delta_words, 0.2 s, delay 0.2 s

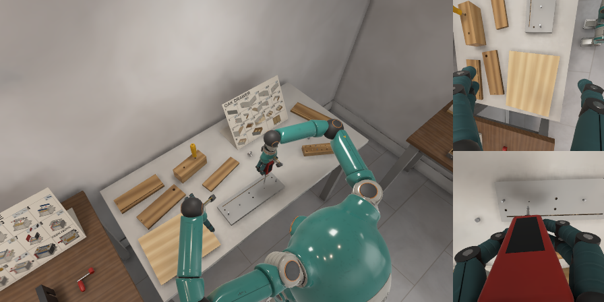R 179 1203 792, -1 100 1, -79 0 -61, 35, tips 0 -27 144, 12 25 146, -12 26 146. L -119 1067 491, 1 93 36, 60 28 -75, 126, tips 0 80 143, 12 -79 144, -12 -79 144. Base. Camera 1403, -1 80 60, 100 2 0

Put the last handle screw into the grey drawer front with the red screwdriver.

R right 1 down 6 near 4 tipaway 0 close 15t500543477i500464482m500465485 L right 0t500501500i500500500m500500500 B500500500
